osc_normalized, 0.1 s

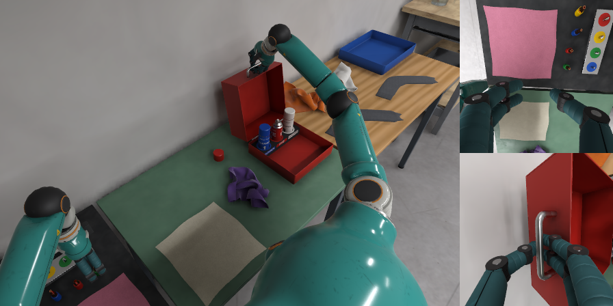R 711 -502 323, 62 -18 -76, -78 0 -63, 0, tips 0 -2 144, 12 8 147, -12 4 146. L 450 335 238, -1 0 -100, 100 0 -1, 39, tips 0 29 146, 12 -28 147, -12 -28 147. Base. Camera -43 319 948, 53 -48 -70, -69 -73 -2

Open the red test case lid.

[0.004, -0.002, -0.002, 0.002, -0.005, -0.001, 1.00, 0.000, 0.000, 0.000, 0.000, 0.000, 0.000, 0.000, 0.000, 0.000, 0.000, 0.000, 0.000, 0.000, 0.000, 0.000, 0.37, 0.000, 0.000, 0.000, 0.000, 0.000, 0.000, 0.000, 0.000, 0.000, 0.000, 0.000, 0.000]
